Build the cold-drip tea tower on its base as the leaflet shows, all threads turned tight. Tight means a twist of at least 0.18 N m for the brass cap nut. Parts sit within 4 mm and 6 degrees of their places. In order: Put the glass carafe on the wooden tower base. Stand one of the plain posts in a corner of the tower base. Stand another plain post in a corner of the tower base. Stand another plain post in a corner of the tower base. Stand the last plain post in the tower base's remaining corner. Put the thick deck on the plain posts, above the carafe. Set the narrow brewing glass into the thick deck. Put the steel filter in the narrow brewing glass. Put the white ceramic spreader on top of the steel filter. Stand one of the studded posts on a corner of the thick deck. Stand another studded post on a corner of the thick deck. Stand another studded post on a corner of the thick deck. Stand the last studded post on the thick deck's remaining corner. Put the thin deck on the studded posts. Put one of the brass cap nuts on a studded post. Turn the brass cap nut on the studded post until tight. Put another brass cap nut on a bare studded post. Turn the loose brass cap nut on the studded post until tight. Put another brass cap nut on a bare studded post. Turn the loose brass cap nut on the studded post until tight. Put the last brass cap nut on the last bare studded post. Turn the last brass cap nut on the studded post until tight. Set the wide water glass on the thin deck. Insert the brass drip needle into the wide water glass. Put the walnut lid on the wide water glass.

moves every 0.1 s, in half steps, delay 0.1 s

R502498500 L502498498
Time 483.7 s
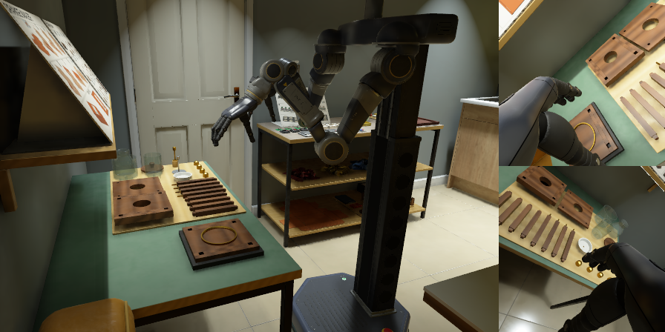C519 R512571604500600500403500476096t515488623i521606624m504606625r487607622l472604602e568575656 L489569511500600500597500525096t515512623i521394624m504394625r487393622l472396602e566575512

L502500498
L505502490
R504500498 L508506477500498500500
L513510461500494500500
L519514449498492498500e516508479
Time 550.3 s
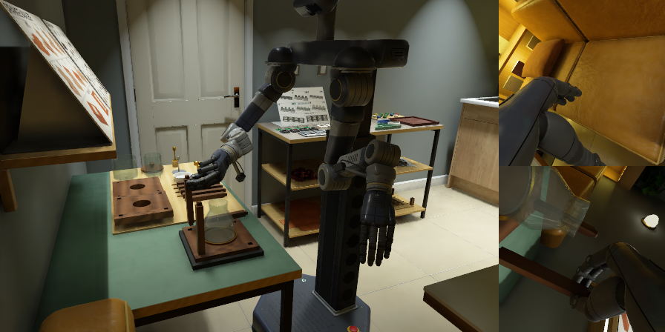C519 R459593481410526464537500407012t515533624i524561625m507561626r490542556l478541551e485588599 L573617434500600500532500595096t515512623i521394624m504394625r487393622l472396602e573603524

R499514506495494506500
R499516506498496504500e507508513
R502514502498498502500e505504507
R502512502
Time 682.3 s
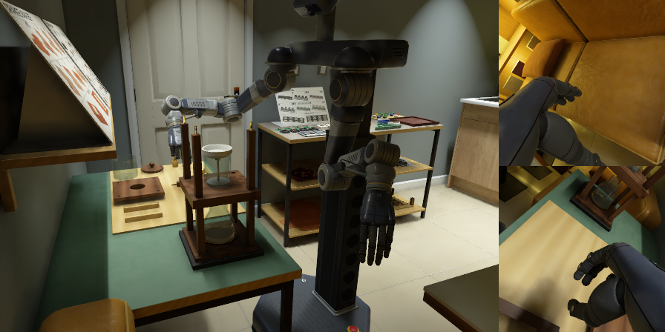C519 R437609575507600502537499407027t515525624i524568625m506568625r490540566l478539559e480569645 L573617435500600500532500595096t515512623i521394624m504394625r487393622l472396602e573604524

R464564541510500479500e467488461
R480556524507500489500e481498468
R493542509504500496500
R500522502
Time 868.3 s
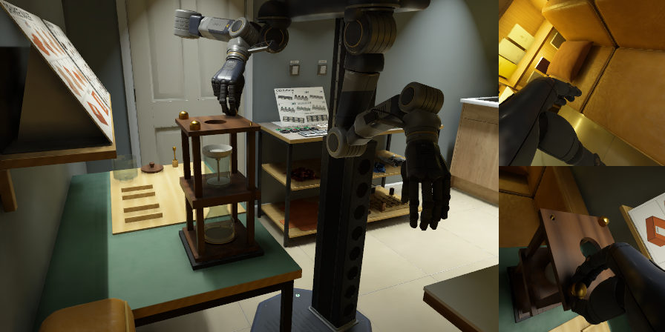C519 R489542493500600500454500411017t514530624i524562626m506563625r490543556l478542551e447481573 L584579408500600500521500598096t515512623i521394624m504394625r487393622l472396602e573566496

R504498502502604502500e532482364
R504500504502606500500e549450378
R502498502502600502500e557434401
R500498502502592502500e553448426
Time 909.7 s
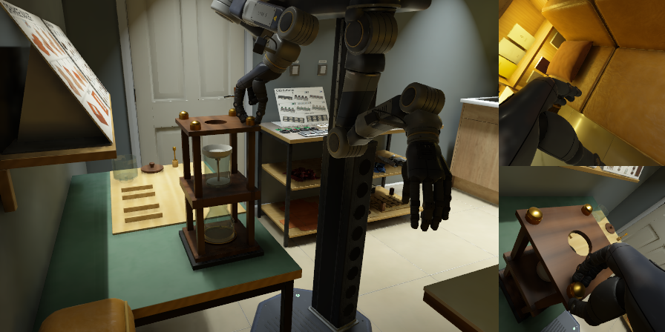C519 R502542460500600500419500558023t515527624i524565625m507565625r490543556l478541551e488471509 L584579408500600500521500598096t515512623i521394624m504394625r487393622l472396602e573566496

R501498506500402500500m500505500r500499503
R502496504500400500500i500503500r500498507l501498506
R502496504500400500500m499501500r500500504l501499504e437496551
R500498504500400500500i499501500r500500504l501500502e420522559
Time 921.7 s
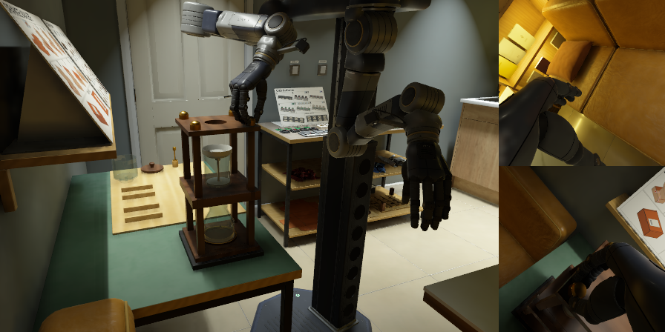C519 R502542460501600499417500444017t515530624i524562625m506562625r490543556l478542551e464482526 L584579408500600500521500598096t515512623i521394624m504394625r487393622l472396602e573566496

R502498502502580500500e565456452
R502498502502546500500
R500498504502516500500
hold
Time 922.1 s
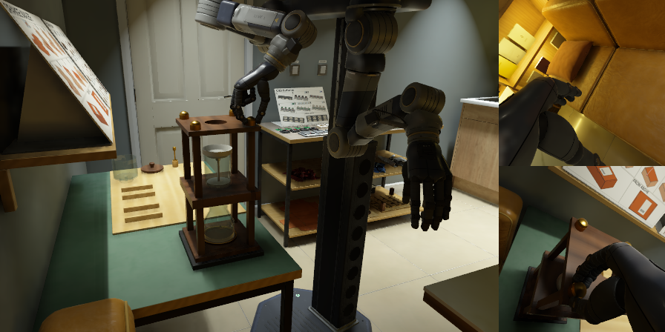C519 R502542460500600499400500496017t514530624i524562625m506562625r490543556l478542551e476476516 L584579407500600500521500598096t515512623i521394624m504394625r487393622l472396602e573566496

hold
hold
hold
R502498504t503515496i498493498m500493498
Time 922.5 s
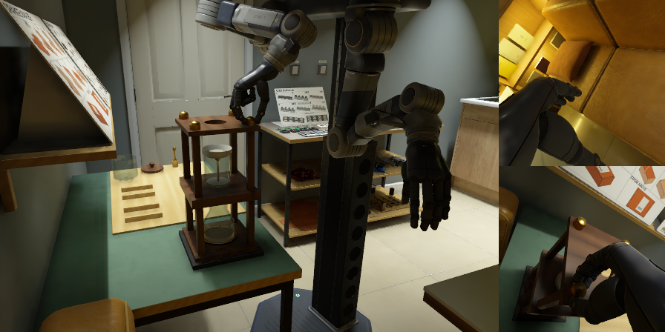C519 R502542460500600500400500497017t514530624i524562625m506562625r490543556l478542551e476476515 L584579408500600500521500598096t515512623i521394624m504394625r487393622l472396602e573566496

hold
R502496504
Re502494500
R502498504
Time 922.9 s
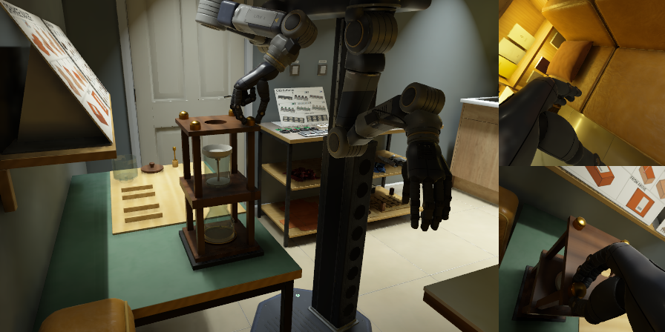C519 R502542460500600500400500498018t515530624i523563625m506563625r490543556l478542551e476476515 L584579408500600500521500598096t515512623i521394624m504394625r487393622l472396602e573566496

Rt502514496
Rt501507498i500496499m500497499
R502498504500496500500t500499500i500501500m500501500
R502494504500490500500t500498500i500502500m500502500
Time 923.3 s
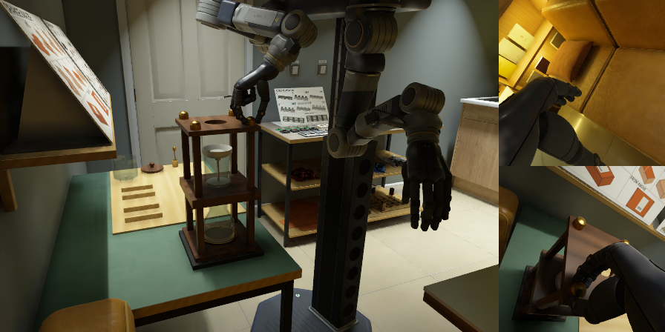C519 R502542460500600500400500498018t515530624i523563626m506563626r490543556l478542551e476476515 L584579408500600500521500598096t515512623i521394624m504394625r487393622l472396602e573566496

R502490504500480500500t500497500i499503500m500503500
R501490506500454500500t500496500i500503500m500503500e475480528
R501494506498422500500t500495500i500505500m500506500r500499502l500499502e455476550
R500496504498402500500r500499504l500499503
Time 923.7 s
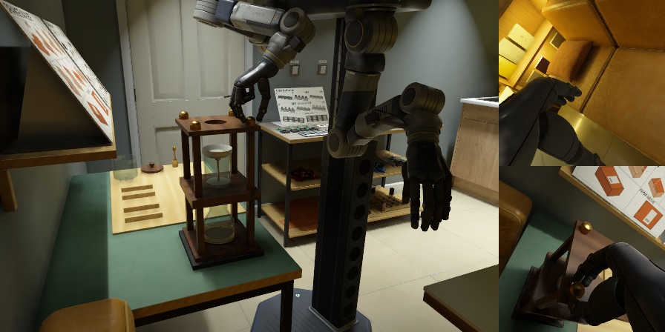C519 R502541460500600500405500470026t515526624i523567626m506567626r490543556l478542551e470472522 L584579407500600500521500598096t515512623i521394624m504394625r487393622l472396602e573566496

R500496504500396500500r500497505l501497504e437492579
R500498502500396500500r500499506l501499505
R500500500500396500500e444512585
R502500500498404500500r500501503l500500503e457510577
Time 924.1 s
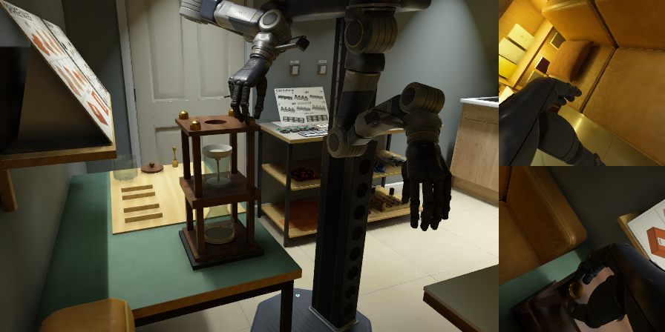C519 R502541461500600501454500411033t515523624i523571626m506571626r490540563l479539556e457472539 L584579408500600500521500598096t515512623i521394624m504394625r487393622l472396602e573566496

R504500502498416498500r500500502e471508560
R504500502500424498500l500500502
R502500502498428498500
R500500502498430498500r500500501
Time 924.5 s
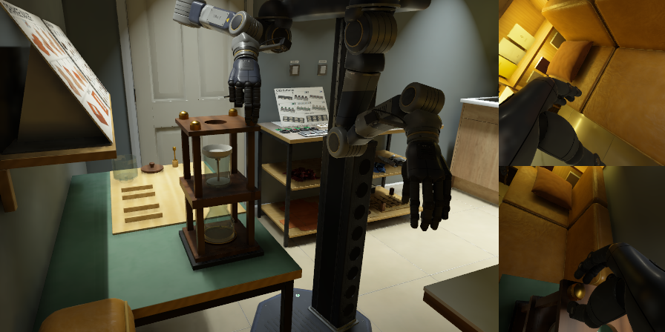C519 R502541461499600501509501400033t515523624i523571626m506571626r490541565l478539559e453474548 L584579408500600500521500598096t515512623i521394624m504394625r487393622l472396602e573566496

R500500504500430500500e485586509
R500500504500424500500e497610488
R500502504500416500500
R500504502500410502500
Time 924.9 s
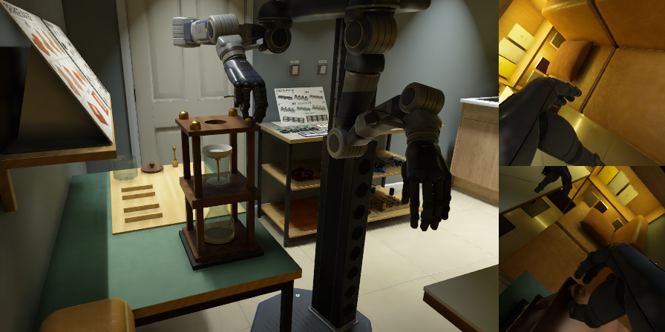C519 R502541461500600500559500419033t515523624i523571626m506571626r490540566l478539560e450492550 L584579408500600500521500598096t515512623i521394624m504394625r487393622l472396602e573566496

R500504502500402502500
R502502502500400500500e541510421
R502502500500408500500
R500502502500430502500
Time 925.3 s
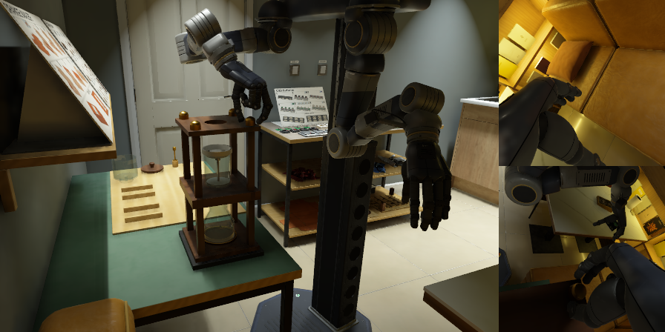C519 R502542461501600500599499487033t515523624i523571626m506572626r490540566l478539560e459500532 L584579408500600500521500598096t515512623i521394624m504394625r487393622l472396602e573566496

R500500504500464502500
R500498504
hold
hold
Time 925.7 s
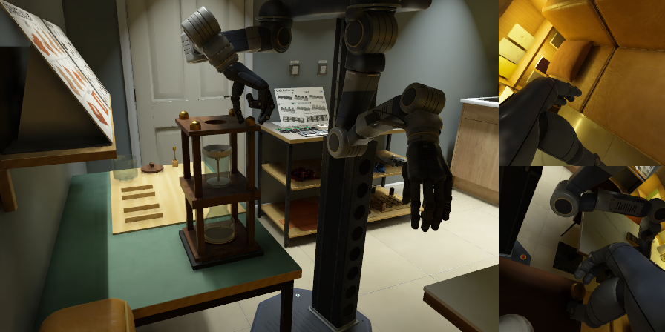C519 R502542461500600500599500511033t515523624i523571626m506572626r490540566l478539560e462500528 L584579407500600500521500598096t515512623i521394624m504394625r487393622l472396602e573566496

hold
hold
R502500500
hold
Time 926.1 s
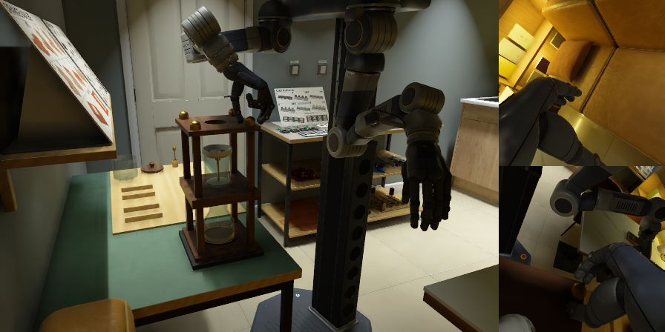C519 R502542461500600500599500511033t515523624i523571626m506572626r490540566l478539560e462500528 L584579408500600500521500598096t515512623i521394624m504394625r487393622l472396602e573566496

R500500504
R500500504
hold
Rt500504500i501496500m501496500
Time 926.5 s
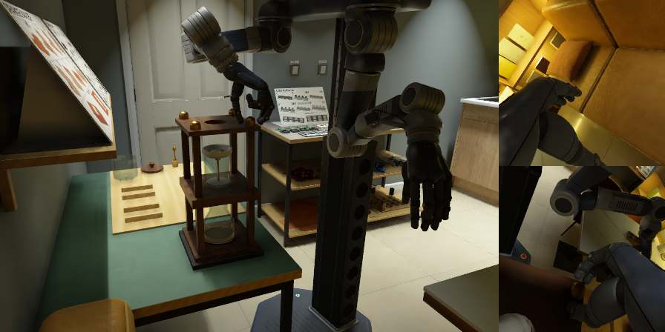C519 R502542460500600500599500511033t515523624i523571626m506572626r490540566l478539560e462500528 L584579408500600500521500598096t515512623i521394624m504394625r487393622l472396602e573566496

Rt500505500i501494500m501494500
Rt500505500i500494500m500494500
R500500504498500498500t500505500i500494500m500494500
Rt500499500i500494500m500494500
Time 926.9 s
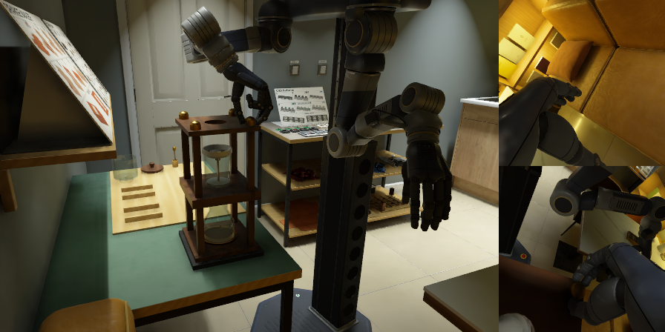C519 R502542460500600500599500511023t515527625i524565626m506565626r490540566l478539560e462500528 L584579408500600500521500598096t515512623i521394624m504394625r487393622l472396602e573566496

R502500504500500500500t500499500i500498500m500494500
Rt501508498i499496498m500496498r500500499l501500499
R500500502500510500500t502519495i498493497m500494496r500500497l500500497
R498498502500524500500t502520494i499492497m500494496l501500497e484496523
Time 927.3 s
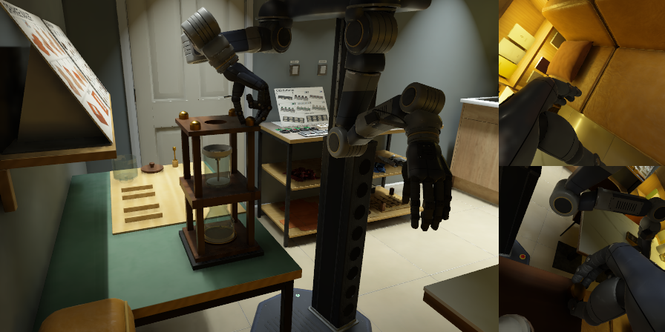C519 R502543460500600500600500510019t515527624i524562625m506562626r490541565l479539559e462500528 L584579408500600500521500598096t515512623i521394624m504394625r487393622l472396602e573566496

R500498504500556500500t501517495i499493498r500500497
R504496504500588500500t502517495i499492498m499492497r500500497l501501498
R504496504500600500500t503518495i498491498l500500498e457494582
R504496502498600500500t504520494i498490497m499490496r500500497l500500498
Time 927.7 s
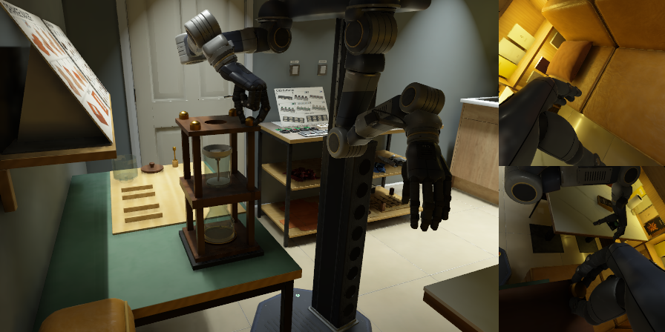C519 R502543460500600500592500461018t514529624i524562625m506562625r490540561l479540556e456501538 L584579408500600500521500598096t515512623i521394624m504394625r487393622l472396602e573566496

R504494500498592500500t504523492i498489496m500489495l500500498e475446552
R502494500498582498500r500501497l500501498
R502494498500576498500l500501498e497434514
R502494500500574498500t505523492r500501498l500501498
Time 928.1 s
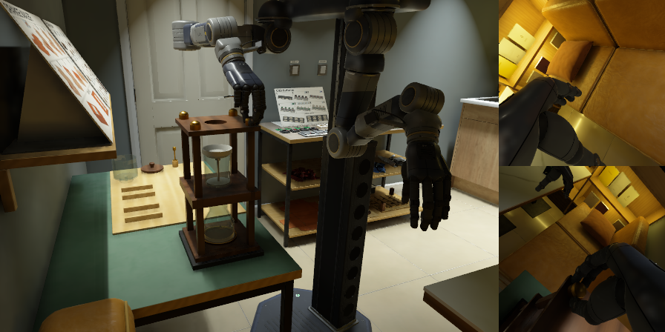C519 R502542460500600500542500409017t514530624i525561625m507562625r490541558l479541553e450488550 L584579408500600500521500598096t515512623i521394624m504394625r487393622l472396602e573566496

R502494500500574500500e507468487
R502494500500574500500r499501499l500501499
R502494502500580500500
R502496502500586500500
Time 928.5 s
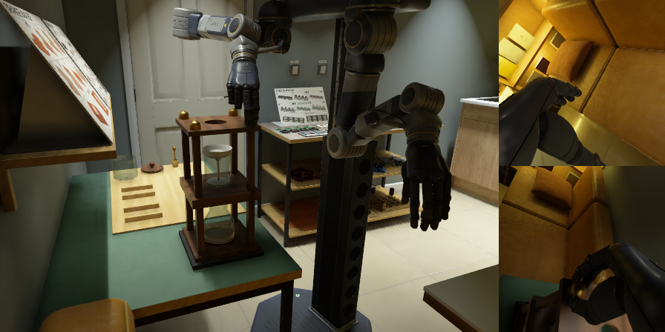C519 R502542460500600500494500400017t514530624i525561625m507562625r490542557l478542551e452483548 L584579408500600500521500598096t515512623i521394624m504394625r487393622l472396602e573566496

R502496502500594500500i497489496r500501499
R504496504500602500500e552488414
R504498504500606500500
R502498502502608502500e568508412
